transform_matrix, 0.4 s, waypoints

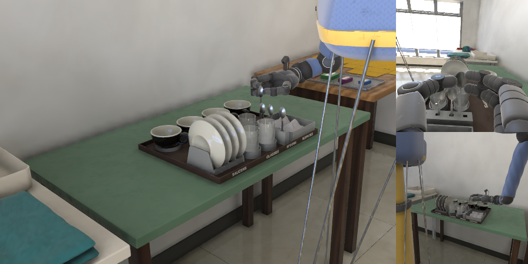R 367 -526 168, 49 87 -6, 87 -49 -1, 13, tips 0 -21 159, 15 14 160, -15 15 161. Base. Camera 144 954 618, 27 -89 -37, -96 -27 -5
matrix: 0.035 0.870 0.491 0.367 0.048 -0.492 0.869 -0.526 0.998 -0.007 -0.059 0.168; gripper: 0.013; thumb: 0.000 -0.021 0.159; index: 0.015 0.014 0.160; middle: -0.015 0.015 0.161
base: 0.000 0.000 0.000

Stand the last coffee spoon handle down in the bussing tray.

matrix: 0.035 0.871 0.491 0.381 0.048 -0.492 0.869 -0.529 0.998 -0.008 -0.059 0.164; gripper: 0.000; thumb: 0.000 -0.016 0.157; index: 0.015 0.010 0.158; middle: -0.015 0.011 0.159
